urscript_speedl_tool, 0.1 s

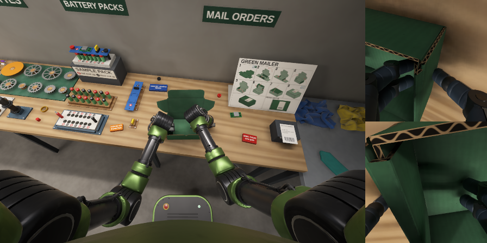R 115 859 461, -4 96 26, -100 -6 4, 86, tips 0 -51 145, 12 53 146, -12 51 147. L -85 835 429, 30 89 35, -95 32 -1, 20, tips 0 16 147, 12 -22 147, -12 -22 146. Base. Head 0 60. Camera 878, 0 87 50, 100 0 0

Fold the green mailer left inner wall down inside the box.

speedl(in_tool([0.000, 0.000, 0.000, 0.00, 0.00, 0.00]), a=5) # right
rq_move(111) # right
set_thumb([0.000, 0.000, 0.000]) # right
set_index([0.000, -0.013, -0.009]) # right
set_middle([0.000, 0.000, 0.000]) # right
speedl(in_tool([0.000, 0.000, 0.000, 0.00, 0.00, 0.00]), a=5) # left
rq_move(247) # left
set_thumb([0.000, -0.052, -0.025]) # left
set_index([0.000, 0.049, -0.010]) # left
set_middle([0.000, 0.052, -0.017]) # left
set_base([0.000, 0.000, 0.00])
set_head([0.00, 0.00])
